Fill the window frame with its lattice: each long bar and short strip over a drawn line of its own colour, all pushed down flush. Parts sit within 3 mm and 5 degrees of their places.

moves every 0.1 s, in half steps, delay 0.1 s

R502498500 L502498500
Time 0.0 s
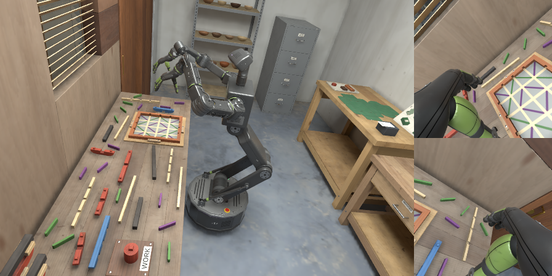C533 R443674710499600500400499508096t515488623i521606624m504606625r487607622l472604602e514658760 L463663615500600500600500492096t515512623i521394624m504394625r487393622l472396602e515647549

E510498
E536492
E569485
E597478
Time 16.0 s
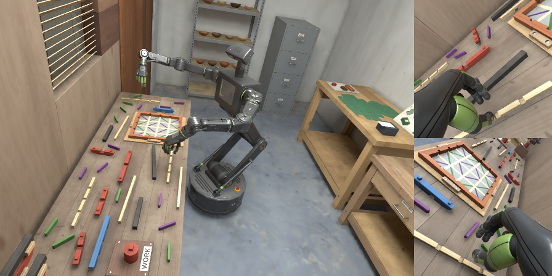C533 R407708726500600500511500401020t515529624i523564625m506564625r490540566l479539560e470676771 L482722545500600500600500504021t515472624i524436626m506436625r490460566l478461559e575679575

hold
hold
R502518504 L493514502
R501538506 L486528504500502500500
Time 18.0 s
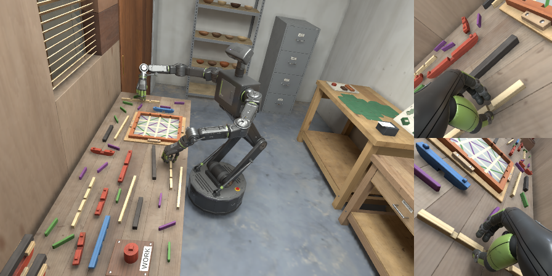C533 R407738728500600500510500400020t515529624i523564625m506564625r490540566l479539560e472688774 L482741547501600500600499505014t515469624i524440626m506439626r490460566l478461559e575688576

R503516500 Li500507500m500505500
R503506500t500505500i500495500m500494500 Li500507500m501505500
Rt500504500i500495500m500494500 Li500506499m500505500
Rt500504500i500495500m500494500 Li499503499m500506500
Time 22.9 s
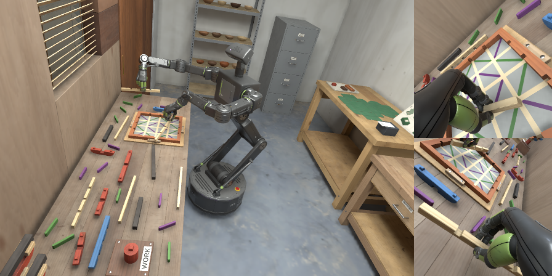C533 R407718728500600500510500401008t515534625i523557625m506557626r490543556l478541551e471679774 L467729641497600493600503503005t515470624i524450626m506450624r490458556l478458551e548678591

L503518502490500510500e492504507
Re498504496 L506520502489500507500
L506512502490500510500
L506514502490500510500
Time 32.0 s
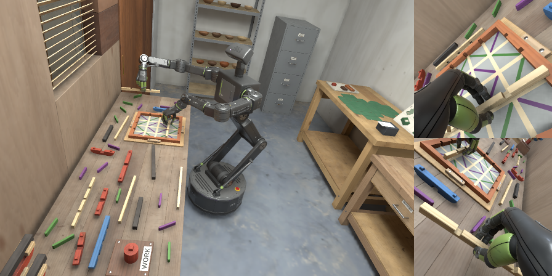C533 R407718728500600500510500401007t515534625i523558625m506557626r490543556l478541551e471680774 L466735641500600496600500506020t515471624i524436625m507436625r490458557l478459552e547677592

Lr500502507l501502505
L504494498r500501505l500500503
L504486498r500500504l500500502
L503476500r500500502l500500502
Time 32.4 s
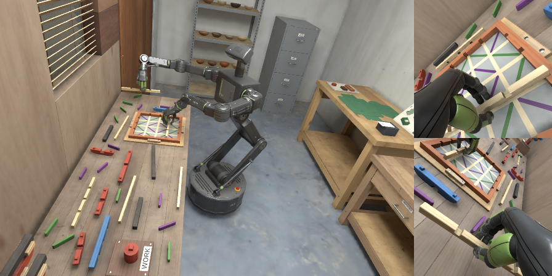C533 R407718728500600500510500401007t515534625i523558625m506557626r490543556l478541551e471680774 L467733641500600496600500506020t515471624i524436625m507436625r490459564l478460557e547677592

L502472497502502501500t500495500i500505500m500505500r500500502l501501503
L504474488506504502500
L506480487507504501500t500495500i500505500m500506500
Lt500495500i500505500m500506500
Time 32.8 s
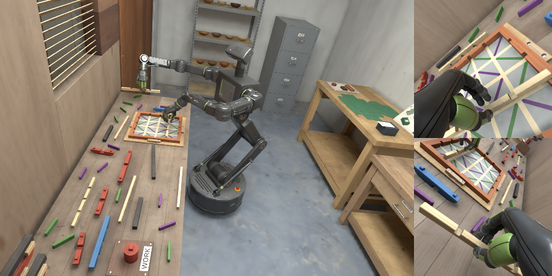C533 R407718728500600500510500401007t515534625i523558625m506557626r490543556l478541551e471680774 L467728640500600499600500504009t515465624i524441625m507442626r490460566l479461560e549675590

Lt500495500i500505500m500506500
Lt500495500i500505500m500506500
L503500500t500495500i500506500
Li500504500m500501500
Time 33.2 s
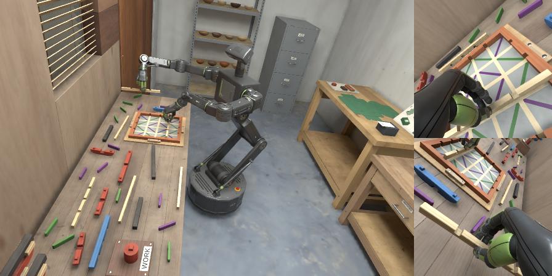C533 R407718728500600500510500401007t515534625i523558625m506557626r490543556l478541551e471680774 L467728640500600499600500504000t515460625i524447626m507448626r490460566l479461560e549675590

L504506498t500495499i499503499m499504499l500500499
L503518500t501490496i498505498m499506497r500500497l500500497
L503526500l501500497e495506503
L503528500t500496499i500502500m500502499r500500497e498510503
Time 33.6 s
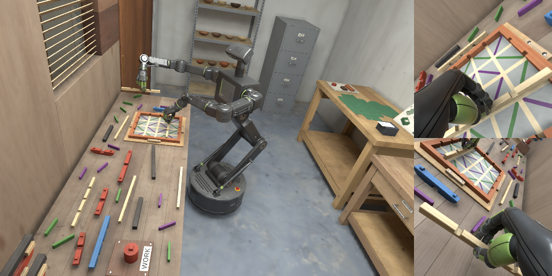C533 R407718728500600500510500401007t515534625i523558625m506557626r490543556l478541551e471680774 L466731640499600499600501504000t515457624i523449625m506450625r490460563l479461557e549676590

L504532501r500500497l501499498e499516502
L504530498i500501499
L506526499t501494498i499501499r500499498l500499499
Lt501491497i499502499m500502499l500500499
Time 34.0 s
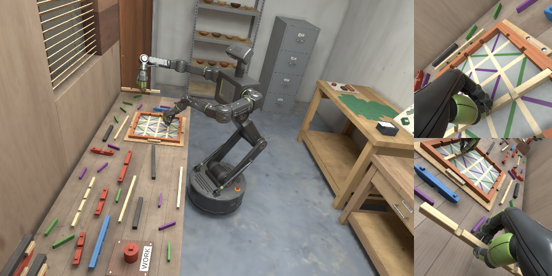C533 R407718728500600500510500401007t515534625i523558625m506557626r490543556l478541551e471680774 L466735640499600499600501504000t515459625i524450625m506451624r490459561l479460555e549678590

L506518499t501490497i499503499m500503499r500499498l500500498
Lt501490497r500500497
Lt501492497i499502499r499499497l500499498
L506510499r499499499
L506496499
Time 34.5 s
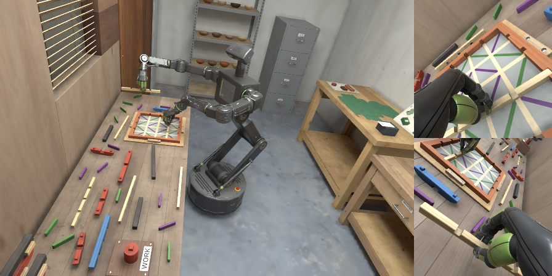C533 R407718728500600500510500401007t515534625i523558625m506557626r490543556l478541551e471680773 L466735640499600499600501504000t515458624i523450625m506451624r490458558l478459552e549678590

L508474493t501494498i500501500m500501500r500500501l500500501
L511450486t500502499i501495500m500495500r500500503l501502502
L523442467t500510500i501493499m500487500r500501504l500501503
L538452438t500513500i501491499m500486500l500501505
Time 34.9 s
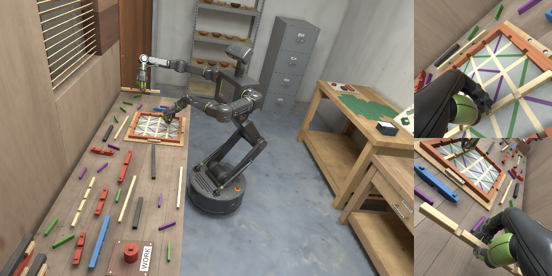C533 R407718728500600500510500401007t515534625i523558625m506557626r490543556l478541551e471679774 L468728638500600499600500504000t515459624i524447625m506448625r490458560l479460554e552674587

L546466422i500489501r500500502e562482457
L545482423r500500502l501501503e565488459
Rt500511497m500495498 L532492444r500500502
L517496472r500500502
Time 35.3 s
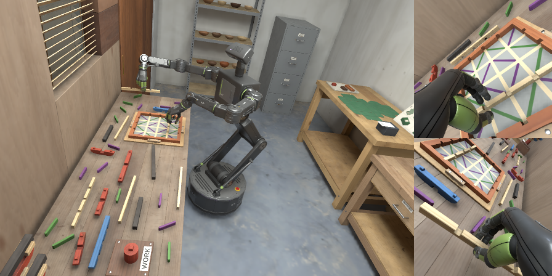C533 R407718728500600500510500401007t515534625i523558625m506557626r490543556l478541551e471679774 L477722622500600499600501504020t515471624i524436626m506436625r490459563l479461559e565671579

Lr500500502l500500501
hold
Lr500501501
Lr500501501 B500502499
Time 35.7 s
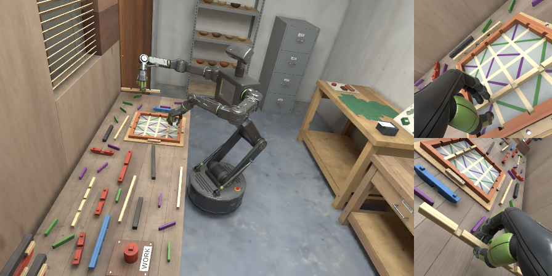C533 R407718728500600500510500401007t515535625i524558625m506557626r490543556l478541551e471679774 L477722621500600499600500504021t515471624i524435626m506435625r490459565l478461560e566671579

B501507495
B502513489
B502521484
B503528478
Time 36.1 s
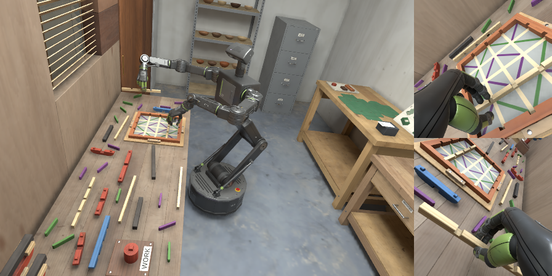C533 R409718729500600499508499400007t515535625i524558625m506557626r490543556l478541551e475679772 L477722620500600499600500502021t515471624i524435626m506435625r490460566l478461560e565671574

L505498496500500500500 B504535473
B506541468
B507547464
B507552460
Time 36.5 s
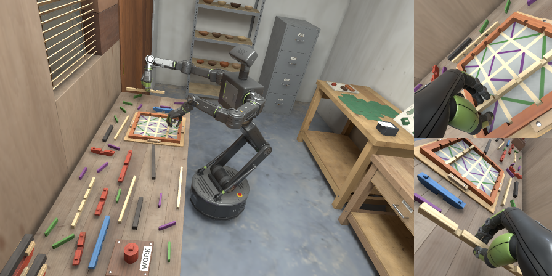C533 R419718728500600500499500400007t515535625i524558625m506557626r490543556l478541551e489679766 L477722614500600499600500493021t515471624i524435626m506435625r490460566l478461560e560671560

B508556456
B509560453
B510565449
B510567447
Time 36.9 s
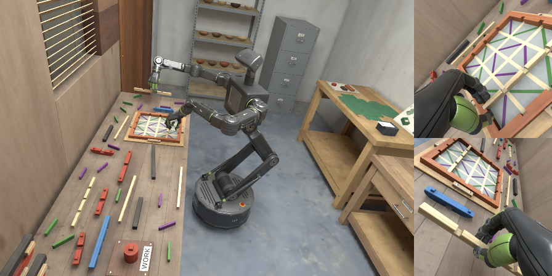C533 R433718727500600499486499401007t515535625i524558625m506557626r490543556l478541551e509679754 L476722606500600499598500480021t515471624i524435626m506435625r490460566l478461560e550671541

B511569446
L503500499 B511570445
B511572444
B511572444
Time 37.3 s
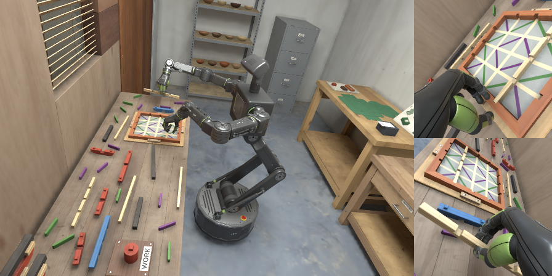C533 R453718722500600499468500405007t515535625i524558625m506557626r490543556l478541551e530679736 L472722595500600499592500462021t515471624i524435626m506435625r490460566l478461560e535671520

B511571445
B511570445
B510567447
B510564450
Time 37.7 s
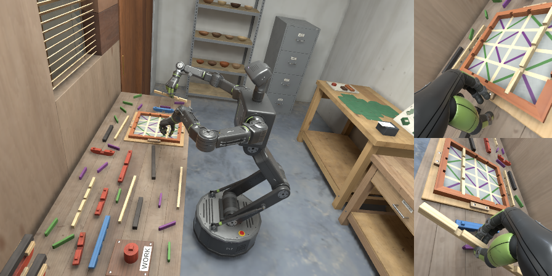C533 R467718714500600500454500411007t515535625i524558625m506557626r490543556l478541551e548679716 L468722586500600499586500449021t515471624i524435626m506435625r490460566l478461560e517671501

B509562452
B508556456
B507552459
B507547463
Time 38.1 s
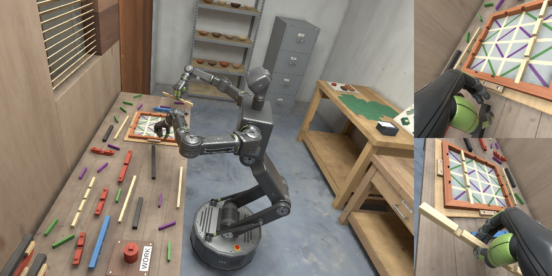C533 R480718706500600500442500418007t515535625i524558625m506557626r490543556l478541551e560679697 L463722579500600499578500437021t515471624i524435626m506435625r490460566l478461560e500671489

B506542468
B504535473
B503528478
B503521483
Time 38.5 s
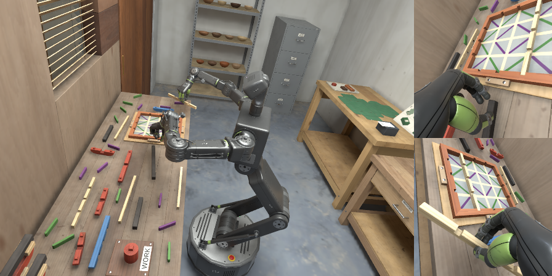C533 R488718699500600500435500424007t515535625i524558626m506557626r490543556l478541551e566679684 L459723574500600499572500430021t515471624i524435626m506435625r490460566l478461560e488671482

B502514489
B501507494
hold
hold
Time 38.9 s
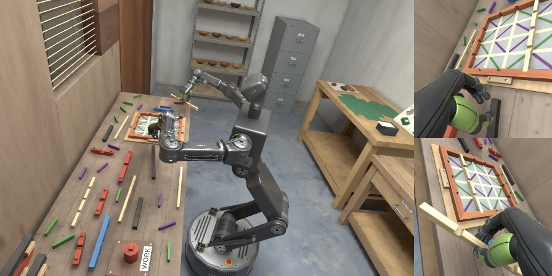C533 R490718698500600500433500426007t515535625i524558625m506557626r490543556l478541551e567679681 L457722573499600499570500428021t515471624i524435626m506435625r490460566l478461560e485671480

hold
hold
hold
hold
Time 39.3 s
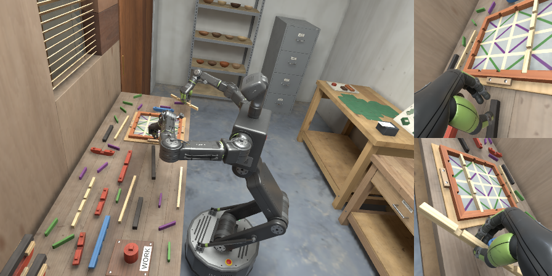C533 R490718698500600499433500426007t515535625i524558626m506557626r490543556l478541551e567679681 L458722574499600499570500428021t515471624i524435626m506435625r490460566l478461560e485671480

hold
hold
R484498468500510500500
R467498437500520500500
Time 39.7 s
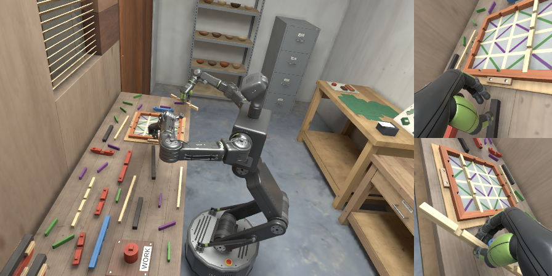C533 R489718696500600499431500428007t515535625i524558626m506557626r490543556l478541551e568680681 L458722574499600499570500428021t515471624i524435626m506435625r490460566l478461560e485671480

R457498416502526502500
R452498409502530502500
R449498407500532502500
R449498405500532500500e483498495
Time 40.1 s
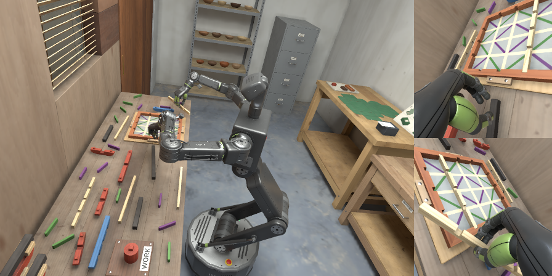C533 R478718678500600501417500444007t515535625i524558626m506557626r490543556l478541551e570681682 L458722574499600499570500428021t515471624i524435626m506435625r490460566l478461560e485671480

R449500407500532500500e474492492
R449498407500530502500
R449498405500530502500
R449498407500532502500
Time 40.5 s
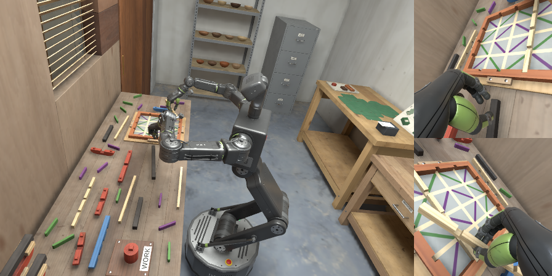C533 R467719658500600501407500465007t515535625i524558626m506557626r490543556l478541551e563680679 L457722574499600499570500428021t515471624i524435626m506435625r490460566l478461560e485671480

R450498409500532500500
R452500409500530500500
R453506415500528502500
R458514424500526502500e438500460
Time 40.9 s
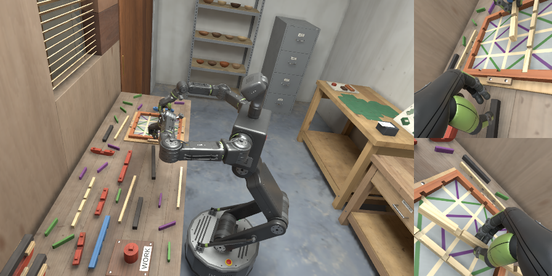C533 R456720639499600502401500486007t515535625i524558626m506557626r490543556l478541551e549680673 L457722574499600499570500428021t515471624i524435626m506435625r490460566l478461560e485671480

R470528442500522500500e451500466
R481534461500514500500e472510477
R493524481
hold
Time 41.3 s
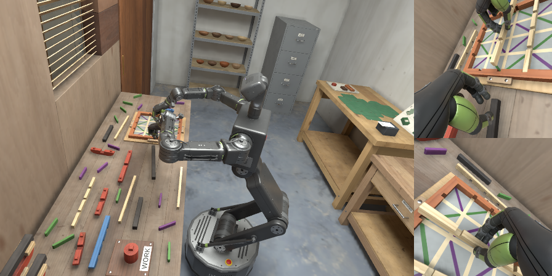C533 R450726630500600502400500497007t515535625i524558626m506557626r490543556l478541551e542681667 L457722574499600499570500428021t515471624i524435626m506435625r490460566l478461560e485671480

hold
hold
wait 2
R502498500
hold
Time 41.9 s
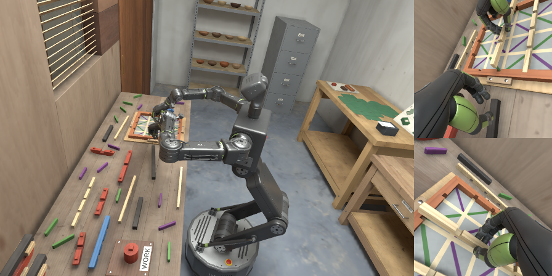C533 R451726630500600502400500497007t515535625i524558626m506557626r490543556l478541551e542681667 L457722574499600499570500428021t515471624i524435626m506435625r490460566l478461560e485671480

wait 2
R498508502502500502500
R492520503
R494524501502498502500
R498520500t501511497m500494497
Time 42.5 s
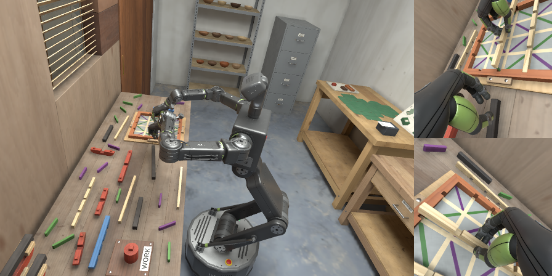C533 R449729631499600503400499497007t515535625i524558626m506557626r490543556l478541551e542683667 L457722574499600499570500428021t515471624i524435626m506435625r490460566l478461560e485671480

R500510500
hold
hold
R502500498
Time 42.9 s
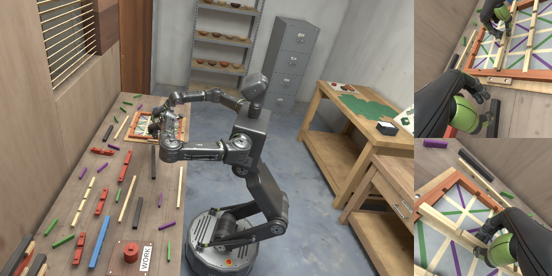C533 R449731631499600503400499496007t515535625i524558626m507557626r490543556l478541551e542684667 L457722574499600499570500428021t515471624i524435626m506435625r490460566l478461560e485671480

R502504498502498500500
R502504498
R502502498
R502502500
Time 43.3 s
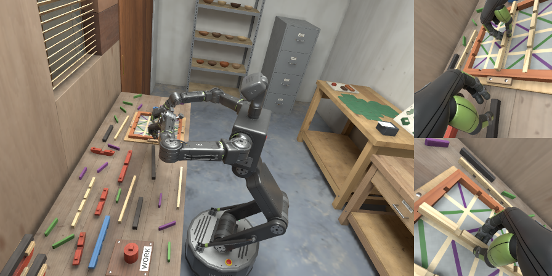C533 R449733631499600504400499495007t515535625i524558626m507557626r490543556l478541551e542684666 L457722574499600499570500428021t515471624i524435626m506435625r490460566l478461560e485671480

R502502500
R502502500
R502504500
hold
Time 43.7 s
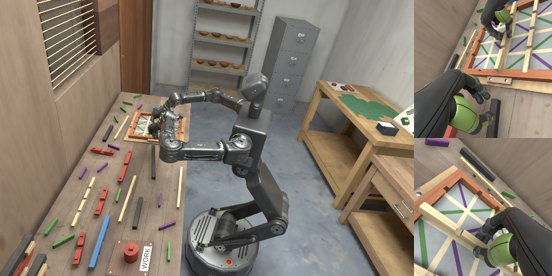C533 R449733631499600504400499495007t515535625i524558626m507557626r490543556l478541551e542685666 L458722574499600499570500428021t515471624i524435626m506435625r490460566l478461560e485671480

hold
Rt501508497i499497499m499496498
R502500500t500503499i500499499m500499499
R502496500t500499500i500501500m500501500
R502492500t500497500i500503500m500503500
R502484500t500495500i500505500m500505500
R504476499t500502500i500495500m499494500r500497510l501498509
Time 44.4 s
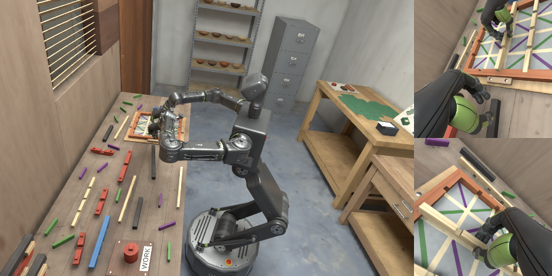C533 R449731631499600504400499495015t515531625i524562625m507561626r490543556l478541551e542684666 L457722574499600499570500428021t515471624i524435626m506435625r490460566l478461560e485671480

R505474503496502501500t500502500i500495500m500494500
R504476510494504499500t500502500i500494500m500494500
R501484508i500494500m500494500
Rm500496500
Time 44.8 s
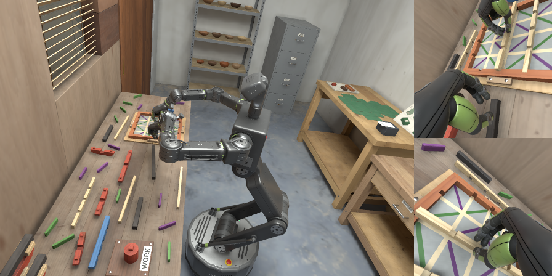C533 R449728632499600501400499497005t515533625i524555626m507554626r490540566l479539560e542683667 L458722574499600499570500428021t515471624i524435626m506435625r490460566l478461560e485671480

Rt500506499i499498499m500497499l500500499
Rt500512497i499497498m499496497r500500498l500500497
R502500500t501512497i499497498m499496497r500500497
R502502500r500500497l501500497
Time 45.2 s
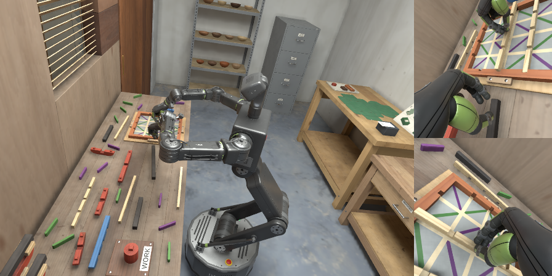C533 R449728632499600501400499497000t515541623i523551625m506549624r490540564l479539558e542683667 L457722574499600499570500428021t515471624i524435626m506435625r490460566l478461560e485671480

R504512499t500502500i500499500m500499500r500500497l501501497
R504522499t499500500i501500500m501500500r500500497
R502526500t500501500i500499500m500499500r500501498l500501498
R502532500m500499500
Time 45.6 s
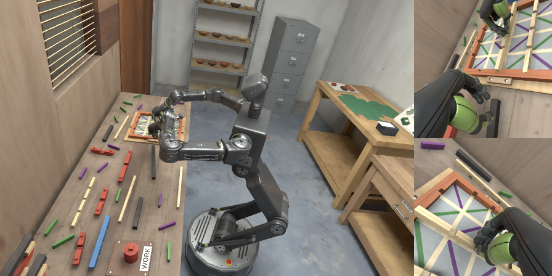C533 R449731633498600501400498497000t515540624i523550624m506549624r490540560l479540555e543684667 L458722574499600499570500428021t515471624i524435626m506435625r490460566l478461560e485671480

R504538499
R506538499t501507498i500499500m500499500
R504530501t501508497i500498499m500498499r500501498l500500499
Rl500501498
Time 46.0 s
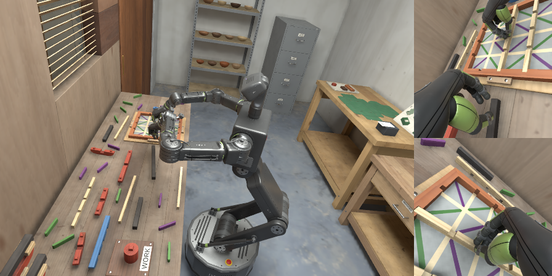C533 R449734632498600501400498497000t515540624i523548624m506548624r490541560l479541554e543686667 L458722574499600499570500428021t515471624i524435626m506435625r490460566l478461560e485671480

Ri500499500r500501497
R508520499l500501498
R508522499t501510497i499499500m500498499r499501498
R508526499t502515495i499496499m499495498
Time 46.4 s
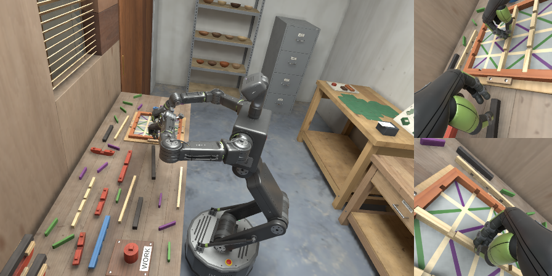C533 R448734632498600501400498497000t515540624i523548624m506548624r490542557l478542551e543686667 L458722574499600499570500428021t515471624i524435626m506435625r490460566l478461560e485671480

R508530499t502515494i499496498
Rt502515494
Rt502511496i499498499m500497498
Rt501505499i500501501m501499500r500500501l501499501
Rr500499503l501499502
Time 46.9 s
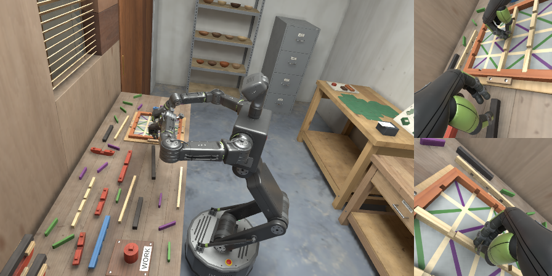C533 R448734632497600501400497497000t515540624i523547624m505547624r490542556l478542551e543687667 L458722573499600499570500428021t515471624i524435626m506435625r490460566l478461560e485671480

R508524501t501506498m501500500r500499503l501499503e500500500 L497498494500498500500
R508508501t501508498i501500500m500499500 L480500465500492500500
R508488501t501508497i500499500m500499499r500500501 L460500432500484500500
R506468499t501504498i500503500m500503499r500500502l501500501 L445498408500480500500
